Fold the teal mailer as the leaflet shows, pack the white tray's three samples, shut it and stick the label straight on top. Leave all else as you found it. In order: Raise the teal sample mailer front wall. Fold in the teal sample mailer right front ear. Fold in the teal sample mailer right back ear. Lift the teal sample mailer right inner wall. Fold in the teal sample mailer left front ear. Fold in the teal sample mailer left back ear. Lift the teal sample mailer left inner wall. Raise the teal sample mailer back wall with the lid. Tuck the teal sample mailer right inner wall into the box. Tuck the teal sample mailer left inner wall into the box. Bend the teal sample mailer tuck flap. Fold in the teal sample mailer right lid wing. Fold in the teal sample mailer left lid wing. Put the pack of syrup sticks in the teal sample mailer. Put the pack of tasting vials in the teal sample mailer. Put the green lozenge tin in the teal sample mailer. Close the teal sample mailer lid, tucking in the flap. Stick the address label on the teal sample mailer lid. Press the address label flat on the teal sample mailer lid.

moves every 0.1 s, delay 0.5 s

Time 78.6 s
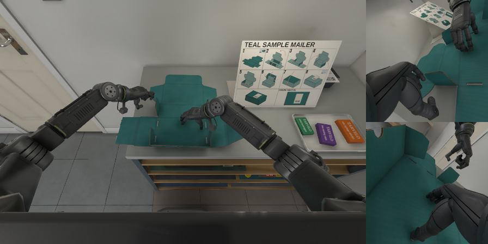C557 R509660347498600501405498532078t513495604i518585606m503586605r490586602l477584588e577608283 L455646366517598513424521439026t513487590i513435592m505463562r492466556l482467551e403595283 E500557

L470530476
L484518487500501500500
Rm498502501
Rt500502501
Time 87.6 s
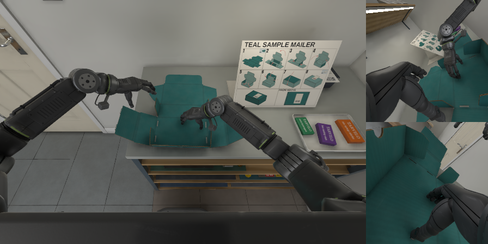C557 R509660348498600501405498532077t513496604i517585605m503585606r490586602l477584588e577608284 L461618351524596513415527454081t513511603i518411604m504411605r489411602l477415587e389585275 E500557

R488485489t502499500i500502499m498505500r500503500l500503498 L508515516505516508500t500486500i500513500m500512500r500511500
R472485479499499499500t499497501i500502500m500501500r500501500l500502499 L510517517507519509500t500489500i500511500m500512500r500511500l500505503
R461492471500497499500t498493499i500504499m501503499r500504500l499505497 L511518516508520510500t500488500i500512500m500512500r500511500l500507502
R457501467500496500500t498494499m502501499r500503500l499505497 L511518515508520510500t500494500i500513500m500512500r500511500l500512502
R464511472 L510518517508519510500t500495500i500507500m500507500r500511500l500514501
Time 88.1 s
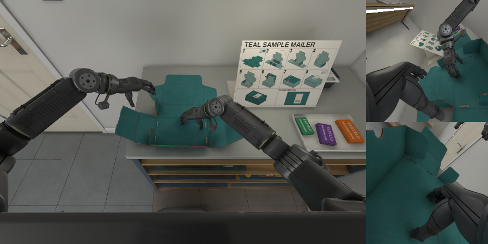C557 R510659347499600501405499532076t515497604i517585605m502586606r490585602l477583588e577608283 L462619352523596513413526458071t513501605i518418605m504417605r489416602l476417588e391586277 E500557

R476521481 L510519518507519510500t500497500i500505500m500505500r500505500l500506500
R489521489 L509520519506517510500m500503500r500504500l500504500
R496515495 L508520519505514508500t499500500i500501500m499500500
Rm501502501 L506522518504509506500t500495499i500504499m500502499
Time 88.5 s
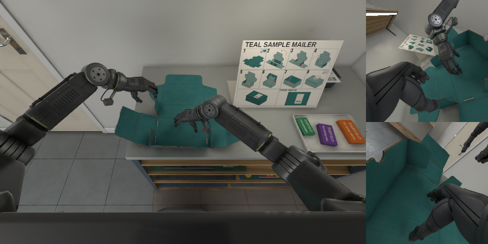C557 R499656339500600500405500530081t514491604i517587605m503589605r490589602l477585588e575609281 L465625357516597516404519480042t513487604i518433605m504433605r489431602l477427591e398588283 E500557

Ri501504499m502502502 L503523519t500498500i500501500m500501500
R500510497i501505498m502503502 L501520515501502501500t501495499i500503500m500502500
Rm503503502 L500512510t501489498i500505499m500503500
Rm503504502 Lt500501500i500499500m500500501
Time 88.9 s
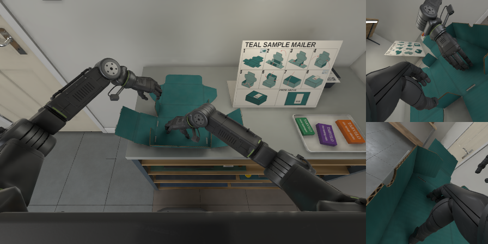C557 R493660335498600501404498529081t513489603i517586605m502588604r490590602l477585587e571612280 L467630363510597520401511498034t513485604i518438605m504438605r489437602l477435592e405588290 E500557

Rt501502500i500502499 L499501501m500499500
Rt501502501m504505502 Li500496501
Ri500502499m504505502
Rt502502501m504505502
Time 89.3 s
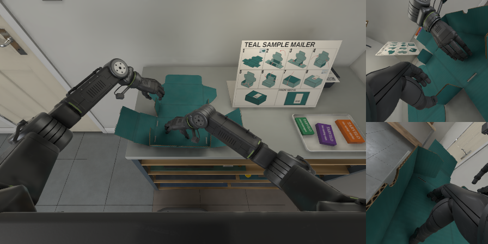C557 R492660335497600502405497530081t512488603i518588605m502587604r490590602l477585587e571612280 L468638369508597521400507505025t513479603i518442605m503440605r489438602l477436592e414589296 E500557

Rt502502501m505506501
L498500500
Rm505507501 L497500500
hold
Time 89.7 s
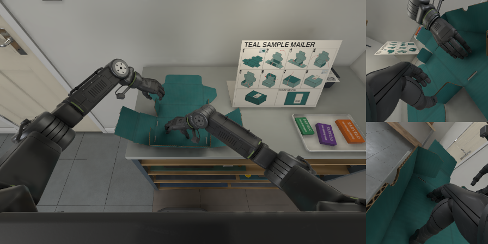C557 R493660335497600502405496530081t512489603i517587605m502588605r490590602l477586587e571612280 L468638370508597522400507505031t513482604i518439605m503439605r489438602l477436592e415589296 E500557

hold
Rm505507500
Rm505508500
Rm505507499
L499502500t500498501i500503500m500502501r500503500l500503500
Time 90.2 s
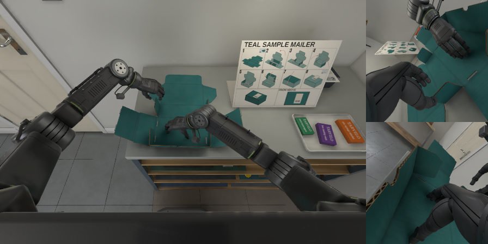C557 R493660335497600502405496530081t513490603i517586605m503588606r490590602l477586587e571612280 L467638370508597522400507505031t513482604i518439606m503439605r489438602l477436592e414589296 E500557

L499510501t500496500m500501500
Rt503503501m502500501 L500520501t501489498i500506499m500503499r500506500l500506500
Ri501505498m501498501 L500527501t500496500i500504500m500505500l500504500
Rm501496501 L500527500t500496499i500503499m500502500r500505500l500505500
Rt504504502i501506498m500494502 L500520500t501489497i500507498m500503499
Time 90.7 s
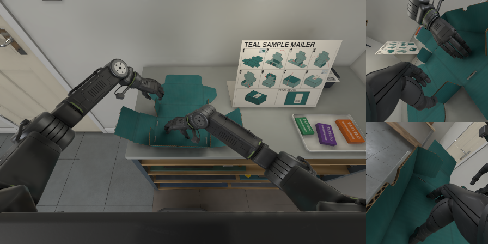C557 R493660335497600502405496530081t512489603i517586605m505593605r490590602l477586587e571612280 L467638370508597522400507505031t513482604i518439606m503439605r489438602l477436592e414589296 E500557

Rm500493502 L499512500t500499501i500502500m500503500
Rt504505502i501506498m499491503 L500506499t500498500i500501500m500502500
Rm499490503 L500503499t501489496i500506498m500505499
Rt505506502i500499501m499489503 Lt499501500i500499500m500499500
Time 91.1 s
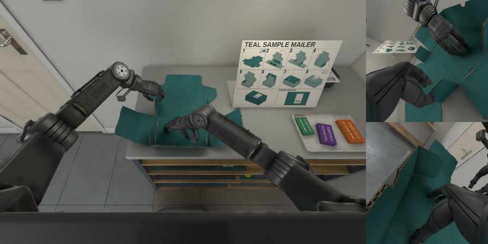C557 R493660335498600501404498529081t511488603i517586605m506597604r490590602l476586587e571612280 L467644370508597522400507505019t513475604i518444605m503443605r489444603l477442592e418592296 E500557

Ri500497501m498488503 Lt500496499i500501500m500501500r500504500l500504500
Rm498486503 Lt501490496i500505499m500503499
Rt506507503m498485504 Lt503479490i499512496m500507498
Rt506508503m498484504 Lt502482491r500502500l501502500
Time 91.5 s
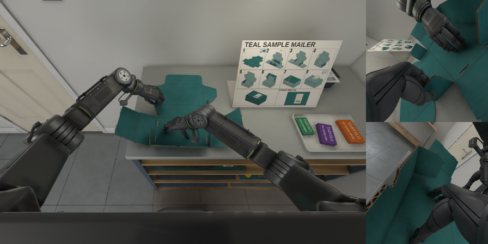C557 R492660335498600501404498529081t511488602i518592603m506596604r490590602l476587586e571612280 L467648370508597522400507505012t513471603i518448604m503446605r489446602l476445592e419593296 E500557

Rm498483504 Li499512495m500505498r500503499l501502500
Rt506509503m498482503 L500498498501500500500i500513495r501506498l500502500e495497499
Rm498481503 L500496495502500500500t502484492l500502500
Rt507509503m498480503 L499495491504500500500i500513495m500505499l500502500
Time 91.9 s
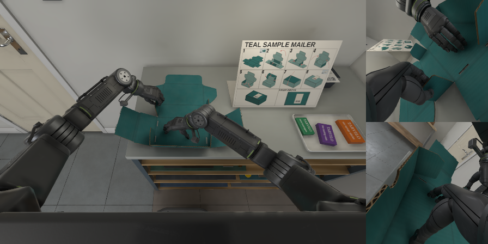C557 R492660335498600501404497529081t511487602i518590604m505596604r490590602l476587586e571612280 L467648370508597522400507505003t514465601i518451604m503447604r489449603l476447592e419593296 E500557

Rt507510503m498479503 L500493486505500500500
Rm498478503 L501493482506500500500t502482491i499513495r500503499
Rt506511503m497478503 L502494478506500500500
Rm497477503 L502496476506500500500t503480490i499514494m501505498l500501500
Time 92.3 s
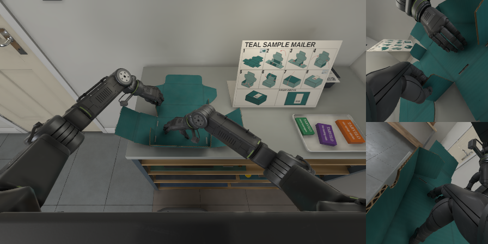C557 R492660335497600501404497528081t511487602i518590604m505595604r490590602l476587586e571612280 L468648370508597522400507505000t513461601i517451604m503450603r489451602l477450592e419593296 E500557

Rt506512503m497476502 L502498474507500499500
Rm498476502 L502501473507500499500
Rt505511503m499478502 L502503474507500499500t506479489m500506498l500501500
L502506475506500500500
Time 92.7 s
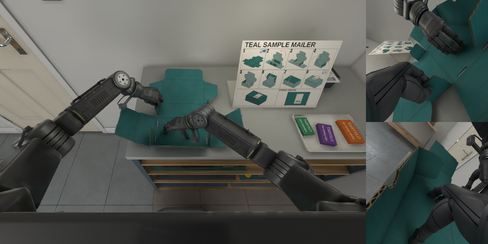C557 R492660335497600501404497528081t513487602i518590604m505594604r490590602l476587586e571612280 L468646366508596528400507505000t513462602i518452604m503451604r490452602l477452592e411593290 E500557

Rm500483503 L502509476506501500500
Rt503510503m500486503 L501511478506501500500t508478488m501504498l501503499
Rm500488503 L500512481505500500500
Rt502508502m500489503 L500510487503500500500
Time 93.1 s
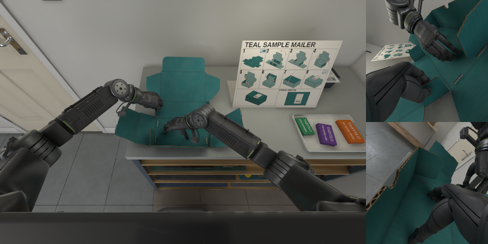C557 R492660335497600501404497528081t514489603i518590604m502589604r490590602l476587586e571612280 L468646360508593535400507505000t511463602i518453604m504452604r490452602l477453592e406595285 E500557

Rm500491503
Rt501506501m501492502
Rt501505501m501493502
Rm501494502
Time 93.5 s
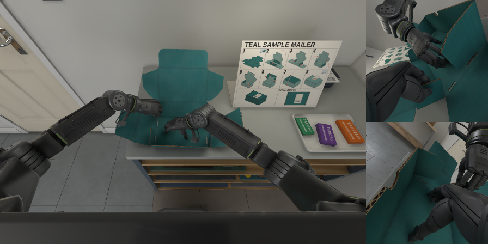C557 R492660335497600502404497528081t515492604i518590604m502583605r490590602l476587586e571612280 L468647353509590543400506506000t511463602i518453604m504453604r490452602l477453592e400597278 E500557

Rt500504501m501495502
Rt499504501m501496502 Lt508478488i498515494r500501500
Rm501498502
Rt499503500m501499502
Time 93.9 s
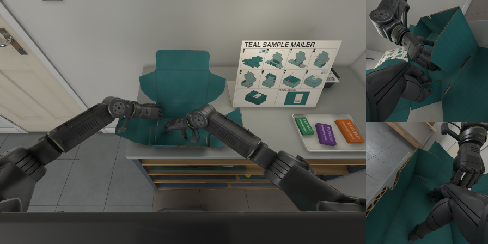C557 R492660335497600502404496529081t515493604i518590604m503584606r490590602l476587586e571612281 L468649351509589546400506507000t512463602i518453604m504453604r490453602l477453592e399597276 E500557

Rt498503500m501500502
Rt498502500m501501502
hold
Rt497502500m501502501
Rt497501500m501503501
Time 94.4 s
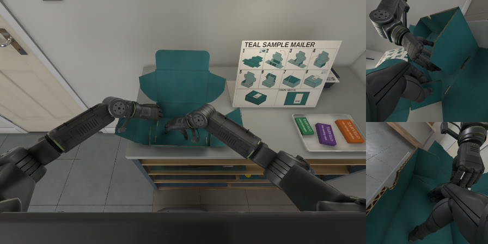C557 R492660335497600502404497529081t515493604i518590604m503584606r490590602l476587586e571612281 L468649351509589545400506507000t512462602i516453605m504452604r489452602l477453592e399597276 E500557

Rm501504501 Lt509478487
Rm501505501
Rt497501499m501506501
Rm501507501
L499502500
Rt496501500m501508500 Li501516492
Rm501508500
Rm501509500
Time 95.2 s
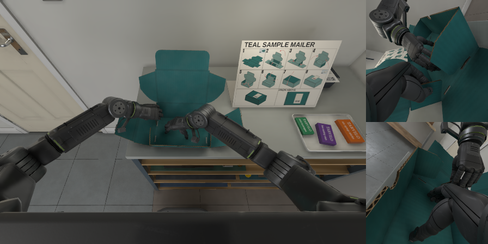C557 R492660335497600502404497529081t514493604i518590604m503585606r490590602l476587586e571612281 L468649351509589545400506507000t513462602i516452605m504452604r489452602l476453592e399597276 E500557

hold
Rt496501500m501510499
Rm501511499
hold
Rt496501500m501508499
hold
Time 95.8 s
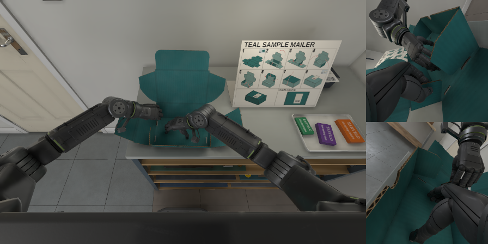C557 R492660335497600501405497530081t514493603i518590604m503586606r490590602l476587586e571612281 L468649351508589545400506507000t513462602i516453605m504452604r489452602l477453592e399597277 E500557

Rt496502500m500503500
Rm500500501
Rm500497501
Rm500496502
Rm500494502 Lr499500500l500501500
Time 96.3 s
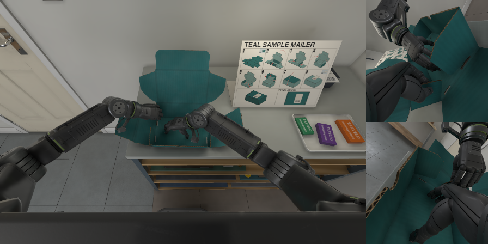C557 R492660335499600501404498529081t513492603i518590604m504594605r490590602l476587586e570612281 L469649351509589545400506507000t513462602i516453605m504452604r489452602l477453592e399597277 E500557

Rm500493502 L500503499t508476486i500517491m499505498
Rm500491502 L502506496501500500500t508475485i500518491r500501500l500502500
Rm499490502 L505509492503500500500t508475484
Rm499489503 L506511489504500500500i496517491
Rm499488503 L507512489504500500500r501505498
Ri500499500m500487503 L505512490503500500500
R505506499t496506501i500497501m500483503r500497500l500499501 L504510492503500500500t505477486i498520490
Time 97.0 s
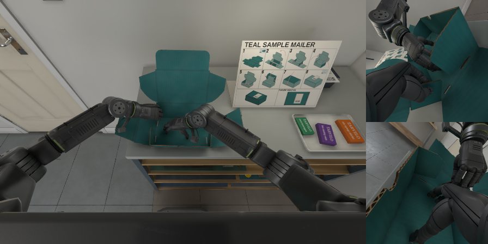C557 R492660335499600501404499529081t513491603i518590604m504597604r490590602l476587586e570612281 L469649351509589545400506507000t514462602i520453605m503452604r489452602l476453592e399597276 E500557

R509486499500501500500t495505501i500499501r500499500l500501500 L502507494
R515461497501504501500t497510503i500493501m500486502r500497500l500498501 Lr500501500
R517438491505512506500t501506502i500492501m500492501r500495500l500496502
R515427483509521511500t503506501m500496499r500492500l500494503
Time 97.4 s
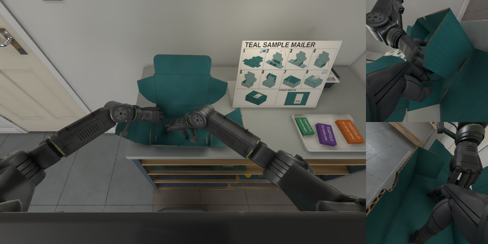C557 R492660335499600501404499529081t513491602i518590604m503596604r490590602l476587586e571612281 L470652348509586549400506507000t515461601i518451605m503453604r489454602l476454592e399599273 E500557

R506439470511526514500i500495500l500495502
R495456459512528516500i500495500m500496500r500494500l500495502
R481479447511528516500t501502500i500495500m500495500r500494500l500496501 Lt502477487m501504499r500502499
R470496439511528516500t500503500i500495500m500495500r500494500l500496501
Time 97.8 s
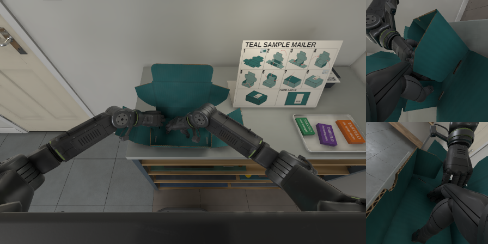C557 R494657334499600501405499530076t509496604i518586605m504582606r490588602l476586587e573611280 L471653346509585551400506507000t516461601i519451605m503453604r490455601l476455592e399599271 E500557

R464506433511527515500i500495500m500495500r500495500l500498500
R463512433511526514500t500503500i500495500m500495500r500495500l499500499 Li497521489r501501500
R469520446509522511500t500503500l499501499
R477530464507516508500t500503500l499502499
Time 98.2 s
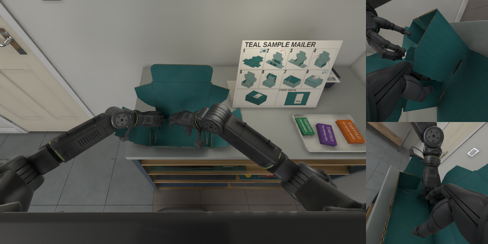C557 R495636325486598515419480555063t512502605i518577605m504578605r490578602l477576591e580617264 L471653346509585552400506507000t517461601i519451605m503453604r489455602l476455592e398599271 E500557

R487536489t500503500l499503499
R494535509i500498500m500499500
R499523523501501501500t501509500i500494500m500497500 Lt502478486i499522488m500505497r500502499
R501510529t500500499i500499500m500499500
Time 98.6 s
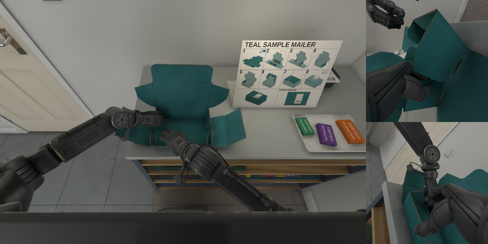C557 R484638306477592532443461572054t512505605i518571605m504571605r490572602l478570593e567626232 L471653346509585552400506507000t516460602i518451605m503453604r490455602l476455592e399599272 E500557

R501505522t500499500i500502500m500501500l501498500 L500503500
Rl500498500
Rt500499500m500501500l500498500
Rl500497500 Lt501479487m501505498r500501500
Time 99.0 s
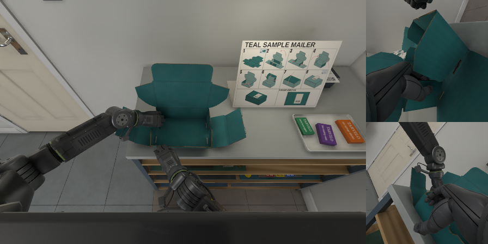C557 R480648303476589539453455576049t513508605i518569605m504570605r490570602l477569593e561626224 L471653346509585552400506507000t516460601i517451605m503453604r490455602l476455592e399599272 E500557

Rl500496499
hold
Rl500496498 L500503500503499500500
Rl500496499 L500503499508499501500
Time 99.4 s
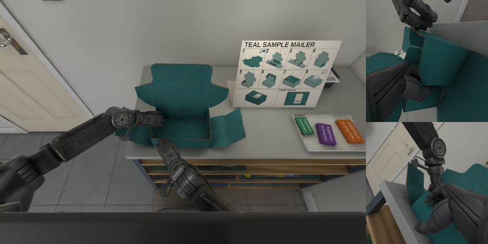C557 R479648310476588541453453575049t513509605i518569605m504570605r490570602l477574592e560627228 L471653346509585552400506507000t515460601i518451605m503453604r490455602l476455592e399600272 E500557

R500504501l500493500 L500504498514498502500
Rl500494502 L500505498517498502500
L501505498519498502500
Rl500494503 L501505498520498502500t501479488i498523488m500506497r500503499
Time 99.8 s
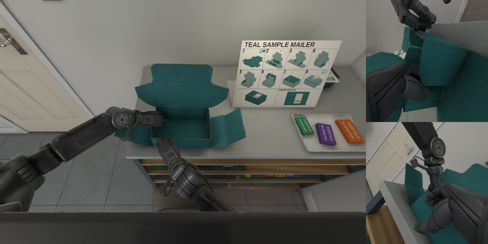C557 R479648310476588541454452575048t513509604i518569605m504570605r490570602l477576590e560627229 L471653347509585552400506507000t515460601i518451605m503453604r490455602l476455592e399600272 E500557

R509496494l500493502 L500504499517498502500
R525482483497499499500l500492502
R543470485494496497500m500499500r500496500l500491502e552491509
R557464500491490494500t500509500i500495500m500498500l500497501e570485540 L500503500502500501500
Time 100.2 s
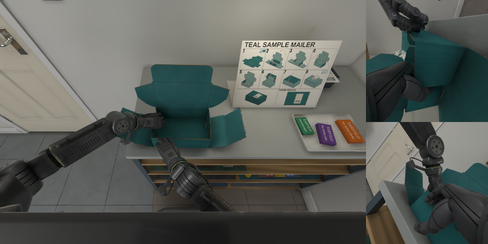C557 R479648310476588541453453575048t513509604i518569605m504570605r490570602l476576589e560627229 L471654346507577564400504506000t515460601i518451605m503452604r490454603l476455592e398602267 E500557

R565464518487484490500t501518497i500491499m500495499r500495500l500497500e580474569
R568466530485480487500t500503500i500496500m500496500l500497500
R569467534485479486500t500503500i500495500m500495500r500495500l500496500
R569467534486479487500i500496500m500496500r500495500l500495500 Lt500479488m501506497
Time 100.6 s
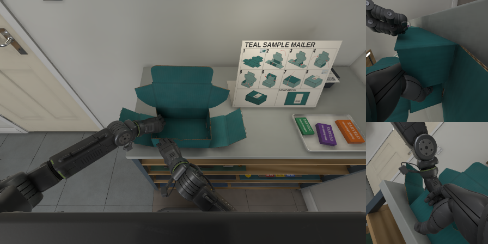C557 R484646307476589539453454575048t513509604i518569605m504570605r490570602l477569591e567626227 L471654346505565575400502505000t515461601i518451605m503452604r489454603l476454592e399605262 E500557

R570471535488479490500m500495500r500495500l500495500
R571476538493479494500t500503500i500496500m500495500r500495500l500495500
R572481541497480498500t500503500i500496500m500496500r500495500l500495500e543444514
R573484541500482501500t500503500i500496500m500496500r500496500e532455504
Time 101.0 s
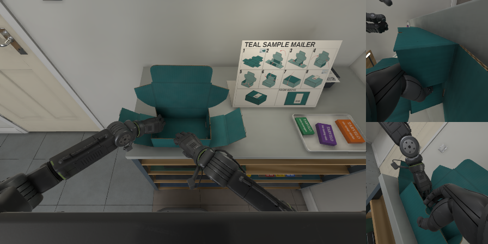C557 R503635312481595524437470571033t513519604i518563605m504565605r490565602l477565592e592616250 L471654346504565576400501505000t515461602i518451605m503453604r489455603l476454592e398605262 E500557

R575487535502486503500t500503500i500497500m500496500r500497500 L499503500
R578492525503491505500i500499500m499500500l500499500
R579498515504495506500t501511497i500495499m500498499r500498500l500499500
R579503509504498508500t500501500i500499500m500498500
